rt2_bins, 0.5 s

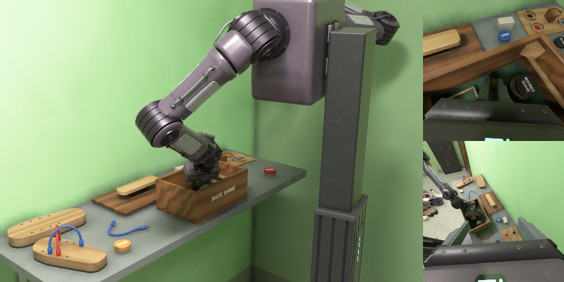R 323 -296 488, 49 55 -67, 81 -58 11, 110. L 391 -45 55, 48 -41 -78, -65 -76 0, 16. Base. Camera -423 1340 729, 45 -84 -31, -88 -48 0

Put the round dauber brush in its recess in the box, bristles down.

0 128 128 128 128 128 128 0 128 128 127 128 128 128 188 128 128 128
